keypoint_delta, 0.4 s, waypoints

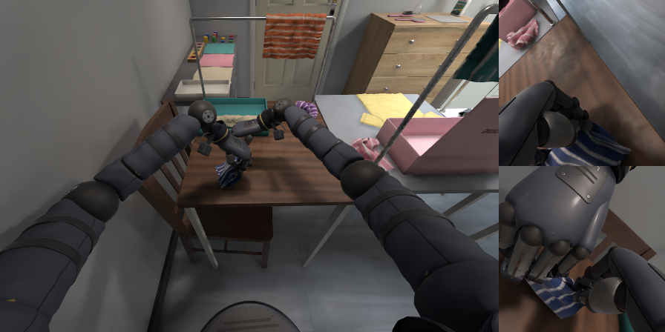R -44 492 520, -27 96 0, -96 -27 0, 0, tips 13 43 125, 21 51 126, 2 51 126, -12 46 122, -27 49 109. L -44 491 418, -14 99 -1, -99 -14 -1, 0, tips 14 -60 116, 21 -46 121, 2 -58 126, -13 -54 122, -27 -53 109. Base. Head -4 48. Camera 1345, 0 74 67, 100 0 0

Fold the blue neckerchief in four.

R538521501478496501480492501t508542475i497475487m503487493l500500500 L532520499490497502489499502t505485490i498511494m503513494r500503499l500500500 B500500500
